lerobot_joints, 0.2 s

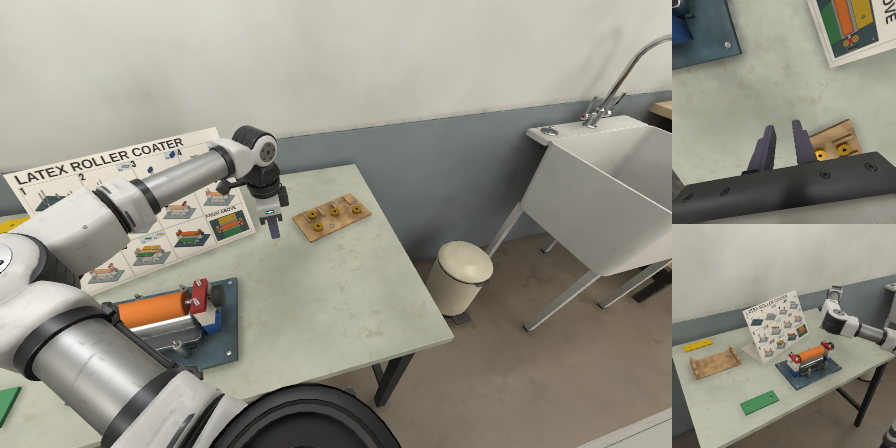R joints -54 102 90 105 79 86 37, 730 4 102, 0 0 -100, 100 2 0, 24. Torso joints 605. Base. Head -15 45. Camera 248 -21 579, 68 -19 -71, -26 -96 0
{"j1.pos": -53.7, "j2.pos": 102.0, "j3.pos": 90.4, "j4.pos": 105.3, "j5.pos": 78.6, "j6.pos": 86.5, "j7.pos": 37.5, "grip.pos": 21, "t1.pos": 605.0, "forward.pos": 0.0, "left.pos": 0.0, "turn_left.pos": 0.0, "pan.pos": -15.4, "tilt.pos": 45.2}

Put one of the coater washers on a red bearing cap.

{"j1.pos": -44.8, "j2.pos": 100.8, "j3.pos": 92.7, "j4.pos": 100.6, "j5.pos": 80.0, "j6.pos": 85.3, "j7.pos": 33.4, "grip.pos": 21, "t1.pos": 605.0, "forward.pos": 0.2, "left.pos": 0.2, "turn_left.pos": 0.0, "pan.pos": -15.4, "tilt.pos": 45.2}
